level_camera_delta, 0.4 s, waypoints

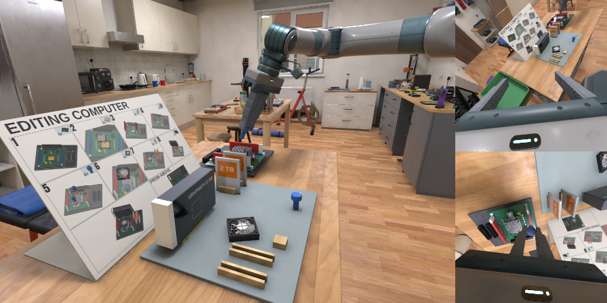R 53 177 754, -35 93 8, -68 -19 -71, 23. L -3 8 -4, -36 62 70, 93 20 30, 128. Base. Camera 337, -1 32 95, 100 3 0

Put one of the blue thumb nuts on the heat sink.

R460513565515425471477 L500500500500501499500 B500500500
